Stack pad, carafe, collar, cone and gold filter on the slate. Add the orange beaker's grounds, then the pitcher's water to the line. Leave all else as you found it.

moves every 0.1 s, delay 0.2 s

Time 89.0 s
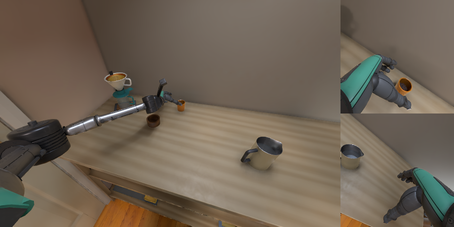C540 R625564271500600501528499596096t515488623i521606624m504606625r487607622l472604602e599504166 L504599398576553539546500411096t515512623i521396625m504401626r487402623l471405607e415565302 E515533

hold
L500500500t500493502i500502501m500502500r500503500l501501501
L501502501t500491501i500508500m500508499r500508500l500506503
L504505503t499489501i500511501m500511500r500511500l500508504
L507509505500499500500t499489500i500511500m500512500r500511500l500506503
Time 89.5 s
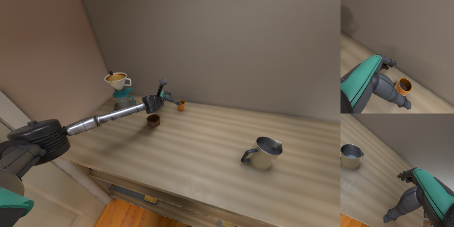C540 R625564271500600501528499596096t515488623i521606624m504606625r487607622l472604602e599504166 L504599398575553539546500411096t516511624i521397625m504394626r487395622l472396603e415565302 E515533

L510513506i500505500m500507500r500506500l500505502
L512516506t500495500m500501500r500506500l500506502
L513517507t500499500m500502500r500501500l500506502
L512516507t500499500i500499500m500501500r500504500
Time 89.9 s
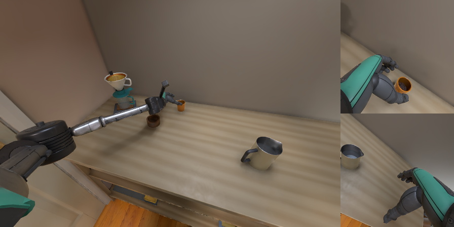C540 R625564271500600501528499596096t515488623i521606624m504606625r487607622l472604602e599504166 L507602399575553539546500411073t515497625i521410626m504408625r487408622l472405607e419567303 E515533

L511514506t500493500i500502500m500503500r500504500l501502501
L508510504t500499500i500501500r500501500l501504501
L506506502t500497500i500506500m500507500r500505500l500506500
L502503501t500497500i500510500m500511500
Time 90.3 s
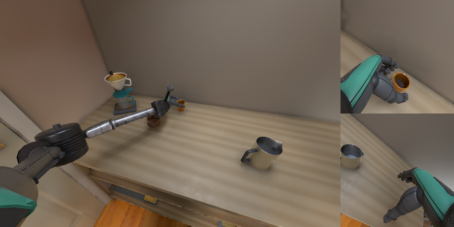C540 R625564271500600501528499596096t515488623i521606624m504606625r487607622l472604602e599504166 L512609402575553539546500411069t515493625i521410626m504409625r487412622l472411609e426571304 E515533

Lt500497500m500505500r500505500l500503500
Lt500497500i500503500m500505500r500504500
Lt500497500i500504500m500505500r500505500l500504500
Lt500496500i500505500r500505500
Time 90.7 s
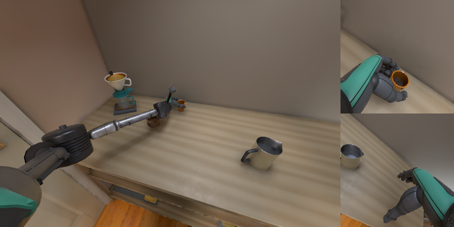C540 R625564271500600501528499596096t515488623i521606624m504606625r487607622l472604602e599504166 L513611403575553539546500411056t515490625i521419626m504418625r487417622l472417609e429572304 E515533

Lt500496500i500505500m500505500r500505500l500504500
Lt500496500i500506500m500505500r500505500l500505500
Lt500500499i500506500m500505500r500505500
Lt500496499i500503499m500501499r500506500l500506500
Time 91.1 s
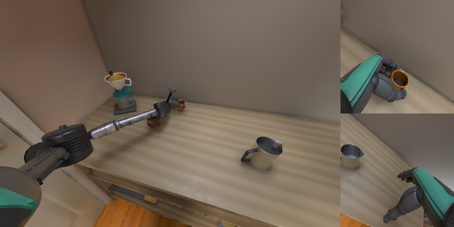C540 R625564271500600501528499596096t515488623i521606624m504606625r487607622l472604602e599504166 L513611403575553539547500411047t515486625i521424626m504424625r488423622l472421609e429572304 E515533

Lt501487498i500505498m500501499
Lt502478497i500507498m500503499r500503500
Lt502478496i500510498m500505499r500503499
Li500512498m500506499r500504499l500501500
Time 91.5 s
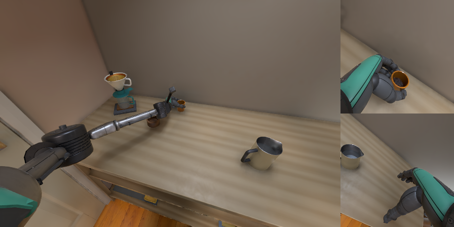C540 R625564271500600501528499596096t515488623i521606624m504606625r487607622l472604602e599504166 L513611403575553539547500411045t515486624i521427625m504425625r488429622l472428609e429572304 E515533

Lm500507499
Lt500480497l500501500
hold
hold
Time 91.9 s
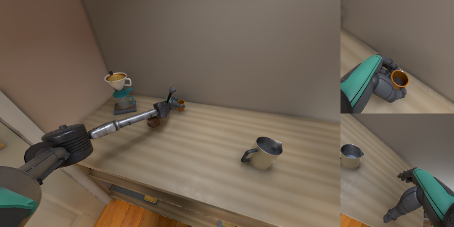C540 R625564271500600501528499596096t515488623i521606624m504606625r487607622l472604602e599504166 L513611403575553539547500412043t516484624i521426625m504425625r487430622l472429609e428572304 E515533

L500497500e499495502
L500493500
L500487500
L499483500
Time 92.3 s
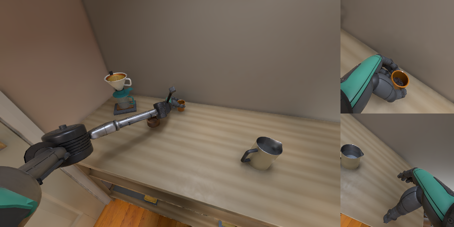C540 R625564271500600501528499596096t515488623i521606624m504606625r487607622l472604602e599504166 L513610403575553539547500411043t515484624i521427625m504426626r487430622l472430609e428571304 E515533

L495475500500500502500
L489471500500500503500
L481466501501500505500
L474465502501500507500e478476501
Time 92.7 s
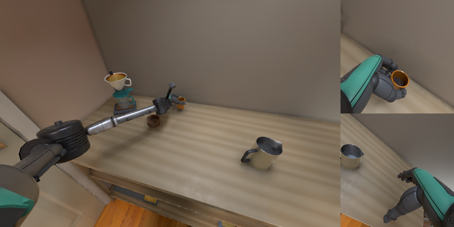C540 R625564271500600501528499596096t515488623i521606624m504606625r487607622l472604602e599504166 L512604403575554540547500412043t515484624i521427625m504426626r487430622l472430609e426568305 E515533

L467462503502501510500e475472499
L461462503502501512500e474472496
L457462503501500513500e474474494
L456463503501500513500e476475493
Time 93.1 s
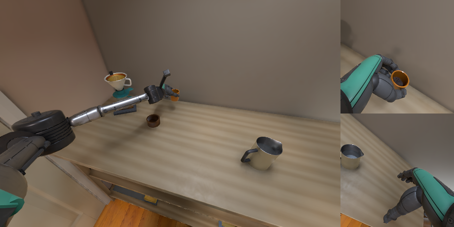C540 R625564271500600501528499596096t515488623i521606624m504606625r487607622l472604602e599504166 L502590404569560541546506412043t515484624i521427625m504426626r487430622l472430609e418559306 E515533

L456463503501500513500t499479496e478476492
L456461504502500513500
L456462503502500513500
L457462503502500513500
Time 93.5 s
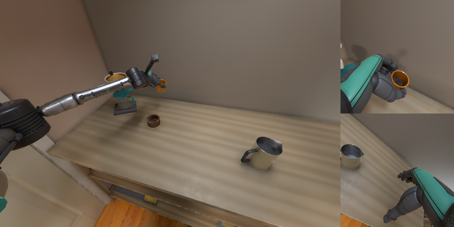C540 R625564271500600501528499596096t515488623i521606624m504606625r487607622l472604602e599504166 L485575405557570542544517412043t515484624i521427625m504426626r487430622l472430609e408549303 E515533

L456463503502500513500
L454465504502500513500
L452469504502500514500
L451473504501500515500
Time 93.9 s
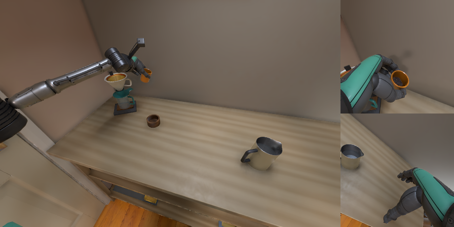C540 R625564271500600501528499596096t515488623i521606624m504606625r487607622l472604602e600504166 L466561407544578544540527413043t515484624i521427625m504426626r487430622l472430609e401542299 E515533

L449480504502500516500e488489489
L448485504502500516500
L448493503502500515500
L451498503502500514500
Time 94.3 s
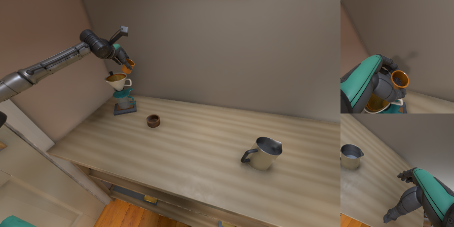C540 R625564271500600501528499596096t515488623i521606624m504606625r487607622l472604602e599504166 L446550409527584546534537413043t515484624i521427625m504426626r487430622l472430609e396538295 E515533

L458503503502500513500
L466505502502500511500
L477507501501500507500
L485506501500500504500
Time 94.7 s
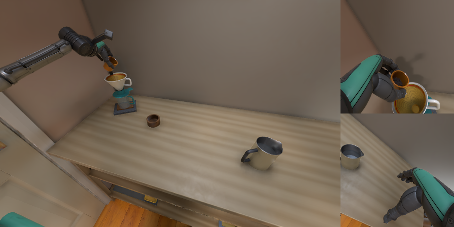C540 R625564271500600501528499596096t515488623i521606624m504606625r487607622l472604602e599504166 L425549410510587549525545415043t515484624i521427625m504426626r487430622l472430609e392537290 E515533

L493503500500500502500
L497500500
hold
hold
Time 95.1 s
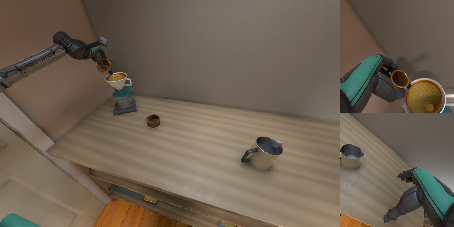C540 R625564271500600501528499596096t515488623i521606624m504606625r487607622l472604602e599504166 L418551411504587550522548415043t515484624i521427625m504426626r487430622l472430609e390538289 E515533

hold
hold
hold
L502500499501500504500
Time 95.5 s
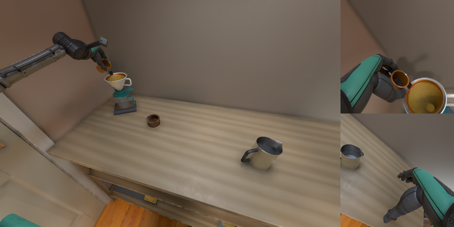C540 R625564271500600501528499596096t515488623i521606624m504606625r487607622l472604602e599504166 L418551411504587550522548415043t515484624i521427625m504426626r487430622l472430609e390538289 E515533

L503501499501500507500
L504502499501500511500
L504502499502500513500
L505503499502500516500
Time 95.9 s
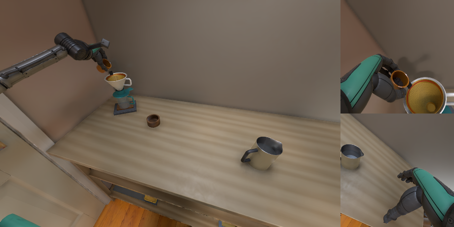C540 R625564271500600501528499596096t515488623i521606624m504606625r487607622l472604602e599504166 L418551411500586551519550415043t515484624i521427625m504426626r487430622l472430609e390538289 E515533

L505505499502500517500
L506506498502500518500e502499502
L507506498503500518500
L507505499503500518500
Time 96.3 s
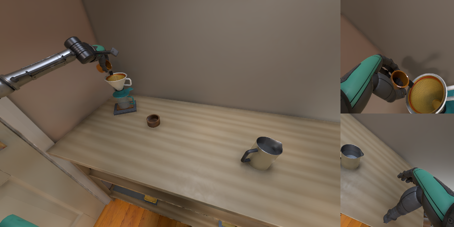C540 R625564271500600501528499596096t515488623i521606624m504606625r487607622l472604602e599504166 L419553411482583553509555417043t515484624i521427625m504426626r487430622l472430609e391538290 E515533

L506505499502500517500
L505503499502500516500
L505500499502500515500
L505499499502500515500
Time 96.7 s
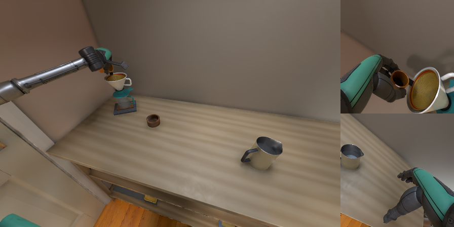C540 R625564271500600501528499596096t515488623i521606624m504606625r487607622l472604602e599504166 L421555410462574556494559419043t515484624i521427625m504426626r487430622l472430609e392539291 E515533

L505500499502500515500
L505501499502500515500
L505500499502500515500
L505500499502500515500
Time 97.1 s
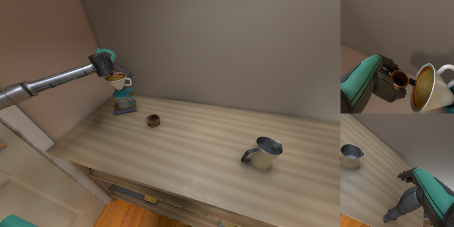C540 R625564271500600501528499596096t515488623i521606624m504606625r487607622l472604602e599504166 L423555410448562558482559421043t515484624i521427625m504426626r487430622l472430609e394540293 E515533

L505500499502500514500
L505501499502500514500
L505501499502500515500t501479496m501506498r501504499e505499505
L504502499502500515500
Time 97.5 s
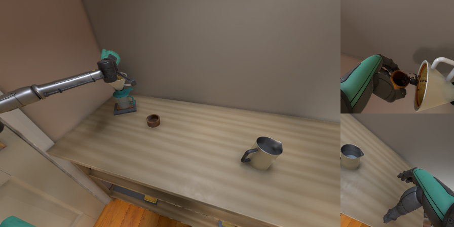C540 R625564271500600501528499596096t515488623i521606624m504606625r487607622l472604602e599504166 L424554410436548560470556423043t515484624i521427625m504426626r487430622l472430609e395541294 E515533

L504501500502500515500
L504502500502500514500
L504502499502500515500
L504502499502500515500
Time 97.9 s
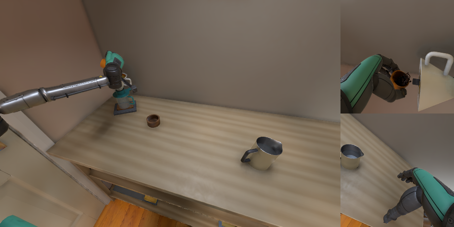C540 R625564271500600501528499596096t515488623i521606624m504606625r487607622l472604602e599504166 L426555410428532561459551424043t515484624i521427625m505426625r488430622l472430609e397541296 E515533

L504502499502500515500
L504503499502500514500
L503503499502500512500
L502502500501500510500
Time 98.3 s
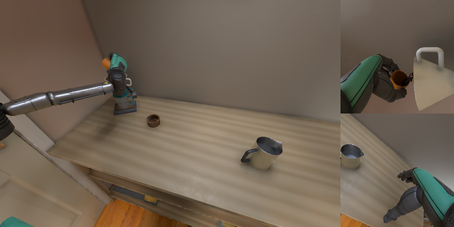C540 R625564271500600501528499596096t515488623i521606624m504606625r487607622l472604602e599504166 L427555410423515562449544426043t515484624i521427625m505426625r488430622l472430609e398542297 E515533

L502501500501500508500
L501500500501500505500
L501500499
L500500499500500501500
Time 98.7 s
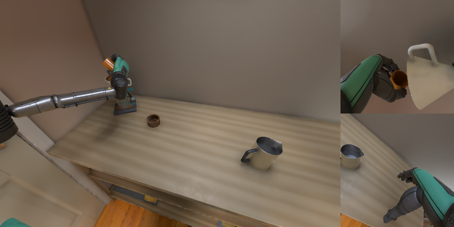C540 R625564271500600501528499596096t515488623i521606624m504606625r487607622l472604602e599504166 L428555409421502562443537427043t515484624i521427625m505426625r488430622l472430609e399543298 E515533

hold
hold
L500499500500500498500
L499498500500500496500
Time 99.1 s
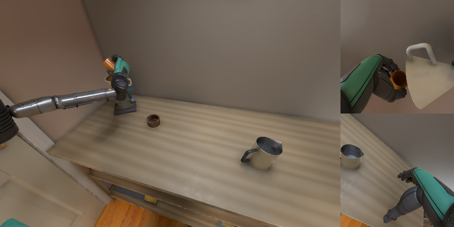C540 R625564271500600501528499596096t515488623i521606624m504606625r487607622l472604602e599504166 L428556409421500562442536427043t515484624i521427625m505426625r488430622l472430609e399543298 E515533

L499498500499500493500
L497497500498500489500
L496496500498500485500e498494499
L495495501498500482500
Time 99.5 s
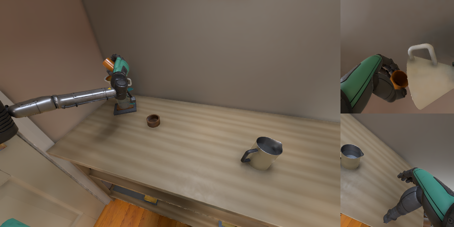C540 R625564271500600501528499596096t515488623i521606624m504606625r487607622l472604602e599504166 L428555409421504562444539426043t515484624i521427625m505426625r488430622l472430609e399543297 E515533

L495495501498500481500
L494496500497500481500t499479496i499511498
L494496500497500481500
L494496500497500481500
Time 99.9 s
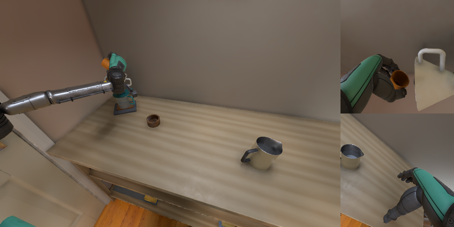C540 R625564271500600501528499596096t515488623i521606624m504606625r487607622l472604602e599504166 L426555410425524561455548425043t515484624i521427625m505426625r488430622l472430609e398541296 E515533

L494497501498500483500
L496498501499500487500
L497499500499500491500
L499499500499500495500
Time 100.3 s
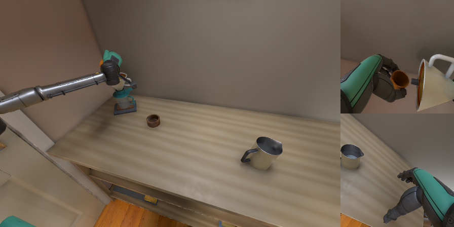C540 R625564271500600501528499596096t515488623i521606624m504606625r487607622l472604602e599504166 L424554410434545560468555423043t515484624i520427625m505426625r488430622l472430609e396541295 E515533

hold
hold
hold
L499500500500500498500
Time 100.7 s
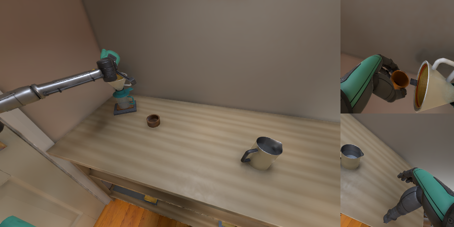C540 R625564271500600501528499596096t515488623i521606624m504606625r487607622l472604602e599504166 L424554410438552559473557422043t515484624i520427625m505426625r488430622l472430609e395540294 E515533

L498500500500500496500
L497499500499500493500
L496499500498500490500
L495498500498500486500
L495498500498500483500
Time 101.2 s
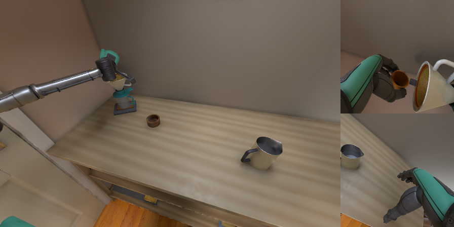C540 R625564271500600501528499596096t515488623i521606624m504606625r487607622l472604602e599504166 L423555410441555559476558422043t515484624i520427625m505426625r488430622l472430609e395540294 E515533

L494497500498500481500e496495496
L494497500497500481500e496494496
L493495501497500481500
L494496501497500480500
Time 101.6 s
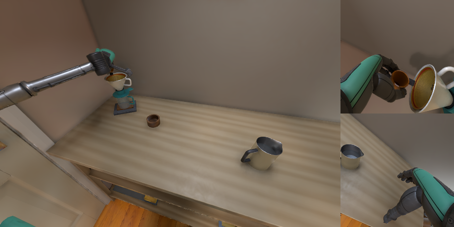C540 R625564271500600501528499596096t515488623i521606624m504606625r487607622l472604602e599504166 L422555410455569557489559420043t515484624i520427625m505426625r488430622l472430609e393539292 E515533

L495493501498500480500
L497493500498500480500
L503491499498500481500
L512489499497500482500
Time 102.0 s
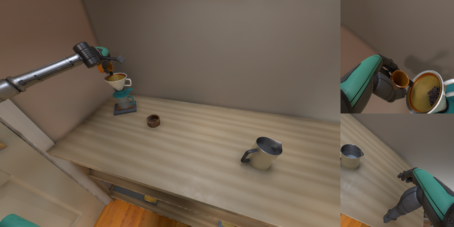C540 R625564271500600501528499596096t515488623i521606624m504606625r487607622l472604602e599504166 L420554411476581554505556418043t515484624i520427625m505426625r488430622l472430609e392538290 E515533

L523489499497500482500
L533491498497500482500
L543495497498499483500
L550499496498500483500e511498511
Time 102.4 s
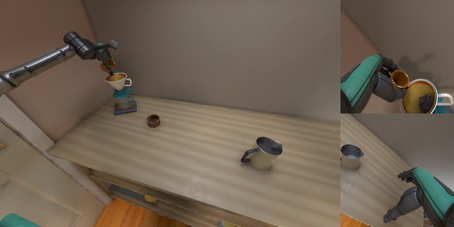C540 R625564271500600501528499596096t515488623i521606624m504606625r487607622l472604602e600504166 L426550410498586550519550415043t515484624i520427625m505426625r488430622l472430609e392538291 E515533

L552507496498500483500e512500512
L551514496498500483500e511503510
L550523496497500484500
L547526497498500484500
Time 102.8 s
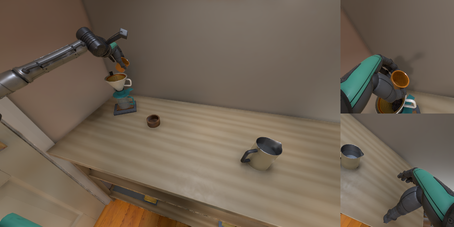C540 R625564271500600501528499596096t515488623i521606624m504606625r487607622l472604602e599504166 L445550409519586548530541414043t515484624i520427625m505426625r488430622l472430609e396537295 E515533

L545532497498500485500
L544535497498500485500
L543537496498500486500
L542538496498500486500e515517509
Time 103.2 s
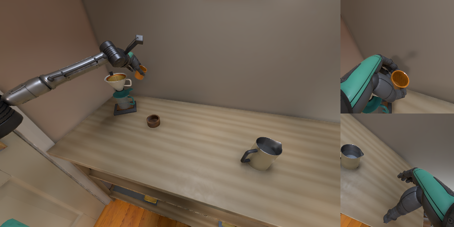C540 R625564271500600501528499596096t515488623i521606624m504606625r487607622l472604602e600504166 L465560407538581545538530413043t515484624i520427625m505426625r488430622l472430609e402542300 E515533

L542538496498500486500e517517509
L542538497499500486500e520521509
L542538497499500486500e522523508
L542539496498500486500e523524507
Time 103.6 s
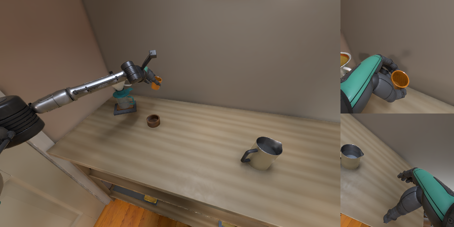C540 R625564271500600501528499596096t515488623i521606624m504606625r487607622l472604602e599504166 L483575405553573542543519412043t515484624i520427625m505426625r488430622l472430609e408549303 E515533

L541537497498500487500
L538537497498500488500
L532533497499500489500
L526531497499500491500
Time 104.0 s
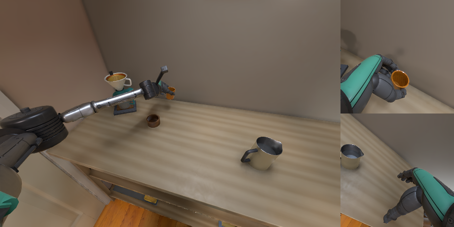C540 R625564271500600501528499596096t515488623i521606624m504606625r487607622l472604602e599504166 L501591404566563540546508411043t515484624i520427625m505426625r488430622l472430609e417558306 E515533

L518526498500500494500
L511522499500500496500
L504517499e507507499
L501513499
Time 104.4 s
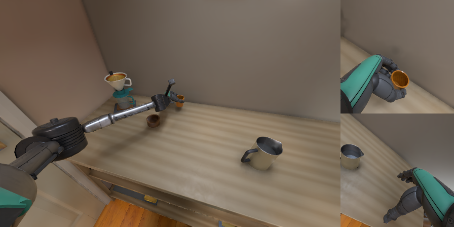C540 R625564271500600501528499596096t515488623i521606624m504606625r487607622l472604602e599504166 L512603403574555539546501411043t515484624i520427625m505426625r488430622l472430609e426568305 E515533

L500510500
L500507500
L499503500
L499502500t499484498i501508499m499505499r500503499
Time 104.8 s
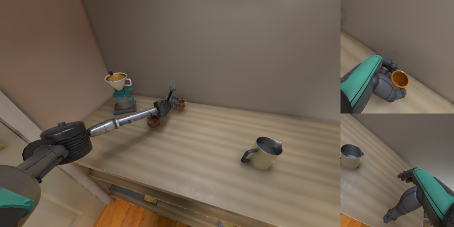C540 R625564271500600501528499596096t515488623i521606624m504606625r487607622l472604602e599504166 L513610403575554539546500411043t515484624i520427625m505426625r488430622l472430609e429570305 E515533

Lt500495500i500503500m500502500r500501500
Lt500501500i500499500m500499500r500499500l500499500
Lt500501500i499498500m501498500r500498500l500498500
Lt500501500i500498500m500498500r500498500l500497500
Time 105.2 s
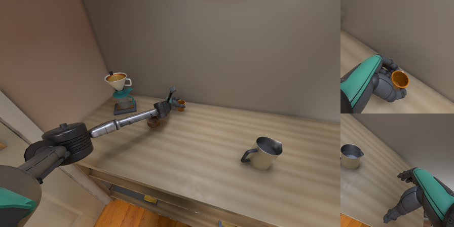C540 R625564271500600501528499596096t515488623i521606624m504606625r487607622l472604602e599504166 L513611403575554539546500411044t515485625i521427626m504426625r488430622l472430609e429571305 E515533

Lt500501500i500498500m500497500r500497500l500497500
Lt500504500i500494500m500494500r500493500l500493500
Lt500509500i500489500m500490500r500485500l500483500
Lt500507500i500490500m500491500r500487500l501487500
Lr500491500
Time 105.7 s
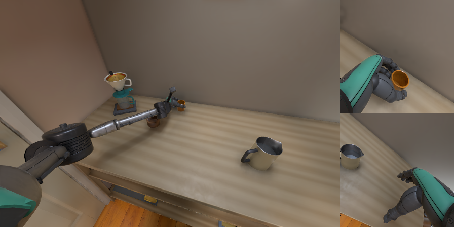C540 R625564271500600501528499596096t515488623i521606624m504606625r487607622l472604602e599504166 L513611403575554539546500411054t515489625i520421626m505420626r488423622l472423610e429571305 E515533

Ll500498499
hold
Lt500499500m499500500
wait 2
L499497499t500504500i501495500m500495500r500496500l500494498
L497495498
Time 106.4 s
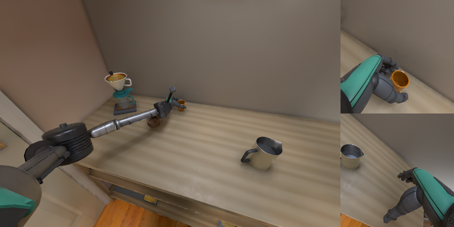C540 R625564271500600501528499596096t515488623i521606624m504606625r487607622l472604602e599504166 L513611403575554539546500411067t515494625i520413626m504413626r488412622l473413610e429571305 E515533

L493491496l499494498
L490488495
L488483492
L488480490t500504500i500496500m500496500r500496500l500496498
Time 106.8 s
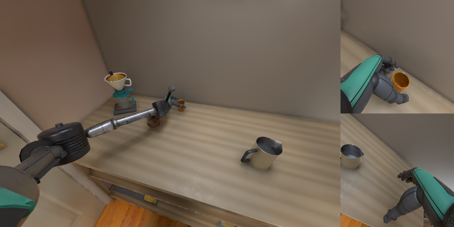C540 R625564271500600501528499596096t515488623i521606624m504606625r487607622l472604602e599504166 L511608402575554539546500411075t515498625i521408626m504408626r488408622l473408608e427570304 E515533

L493478486499501502500t500510500i500490500m500491500r500490500l500492496
L500479482499501503500t500513499i500488499m500487500r500487500l501493496e486486500
L510481476498502504500i500492498
L519483470498503506500r500495499l499494497
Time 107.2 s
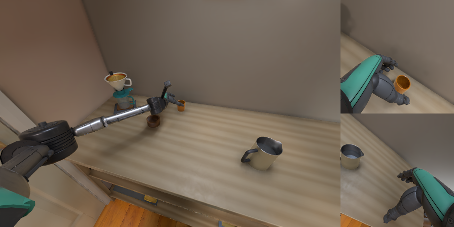C540 R625564271500600501528499596096t515488623i521606624m504606625r487607622l472604602e600504166 L508600397574555539546500411090t515506625i522400626m504401626r487400622l473404607e419567303 E515533

L529486465497504508500
L535487462497505508500l498494497
L538490460497505508500e517495509
L539491459497505509500e521494510
